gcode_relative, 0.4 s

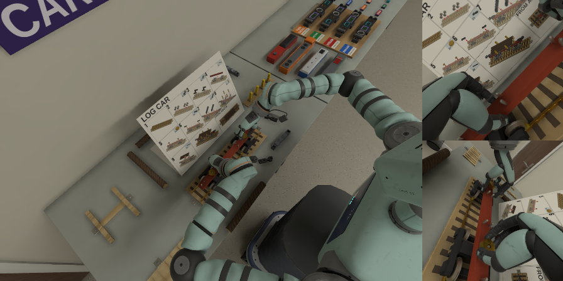R 494 -106 932, 3 6 -100, 36 93 7, 15, tips 20 30 102, 21 59 105, 4 56 104. L 493 71 916, 7 0 -100, -100 0 -7, 10, tips 13 -23 104, 13 -53 105, 5 -38 53. Base. Camera 269 314 1711, 35 -35 -87, -76 -65 -4

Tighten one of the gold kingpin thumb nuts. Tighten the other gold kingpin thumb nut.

T1 G91 G1 X0.4 Y0.7 Z-0.7 A0.6 B-0.2 C-13.7 S0.0
T1 M100 (index) -0.4 -1.5 -1.0
T2 G91 G1 X0.1 Y0.4 Z-0.1 A0.0 B0.0 C0.0 S0.0
